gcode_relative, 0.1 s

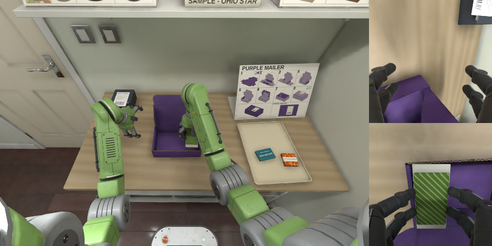R 527 -35 111, -1 0 -100, 2 100 0, 48, tips 18 -30 146, 18 34 146, -18 33 146, -18 -31 146. L 579 231 138, 49 -10 -87, 87 -5 50, 110, tips 18 63 147, 18 -63 146, -18 -63 146, -18 64 146. Base. Head 0 53. Camera 108 1 759, 60 0 -80, 0 -100 0

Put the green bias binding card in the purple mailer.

T1 G91 G1 X4.0 Y20.5 Z-2.6 A0.0 B0.0 C0.0 S33.8
T2 G91 G1 X0.0 Y0.0 Z0.0 A0.0 B0.0 C0.0 S110.5
